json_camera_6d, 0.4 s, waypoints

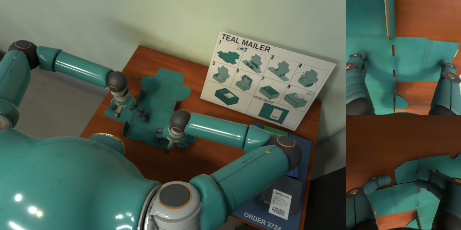R -8 114 938, -14 41 90, -93 -37 2, 46, tips 0 -32 129, 12 30 130, -12 31 130. L -188 -5 1003, 2 47 88, -94 -28 17, 126, tips 0 86 139, 12 -82 142, -12 -82 142. Base. Camera 1644, -1 -46 -89
{"right": {"position": [-0.008, 0.114, 0.938], "rotation": [-0.338, 0.837, -0.429, -0.930, -0.367, 0.018], "gripper": 0.046, "thumb": [0.000, -0.032, 0.129], "index": [0.012, 0.030, 0.130], "middle": [-0.012, 0.031, 0.130]}, "left": {"position": [-0.188, -0.005, 1.003], "rotation": [-0.333, 0.836, -0.436, -0.943, -0.285, 0.174], "gripper": 0.126, "thumb": [0.000, 0.086, 0.139], "index": [0.012, -0.082, 0.142], "middle": [-0.012, -0.082, 0.142]}, "base": [0.000, 0.000, 0.000]}

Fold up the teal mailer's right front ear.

{"right": {"position": [-0.011, 0.119, 0.945], "rotation": [-0.338, 0.835, -0.434, -0.931, -0.365, 0.024], "gripper": 0.046, "thumb": [0.000, -0.032, 0.129], "index": [0.012, 0.031, 0.130], "middle": [-0.012, 0.031, 0.130]}, "left": {"position": [-0.189, 0.000, 1.013], "rotation": [-0.341, 0.830, -0.441, -0.940, -0.295, 0.170], "gripper": 0.126, "thumb": [0.000, 0.078, 0.143], "index": [0.012, -0.078, 0.143], "middle": [-0.012, -0.078, 0.143]}, "base": [0.000, 0.000, 0.000]}
